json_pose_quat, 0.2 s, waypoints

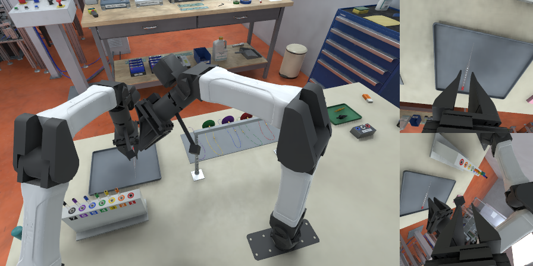R 311 33 215, -7 82 -56, -66 39 64, 22. L 415 96 59, 0 -1 -100, -1 100 -1, 21. Camera -82 -20 647, 68 -17 -72, -24 -97 0
{"right": {"position": [0.311, 0.033, 0.215], "rotation": [0.137, -0.326, 0.822, 0.446], "gripper": 0.022}, "left": {"position": [0.415, 0.096, 0.059], "rotation": [0.001, -0.005, 1.000, -0.004], "gripper": 0.021}}

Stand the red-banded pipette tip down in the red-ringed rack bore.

{"left": {"position": [0.418, 0.096, 0.055], "rotation": [-0.002, -0.005, 1.000, -0.001], "gripper": 0.014}}
